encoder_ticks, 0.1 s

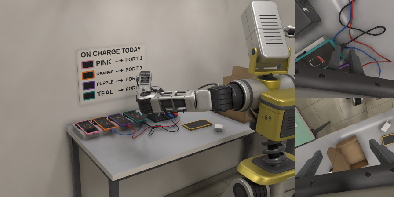R joints 0 125 30 120 -45 94 -139, 290 -281 1139, 0 0 -100, 0 100 0, 110. L joints 72 45 -66 74 75 -97 80, 532 311 894, 0 0 -100, -81 59 0, 19. Torso joints 380. Base. Camera -833 935 1518, 85 -40 -33, -42 -91 2
2053,3472,2389,3416,1537,3117,471,110,2869,2560,1296,2895,2900,944,2956,19,380,0,0,2048

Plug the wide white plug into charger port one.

2053,3472,2389,3416,1537,3117,471,110,2868,2558,1314,2902,2895,926,3130,23,380,0,0,2048
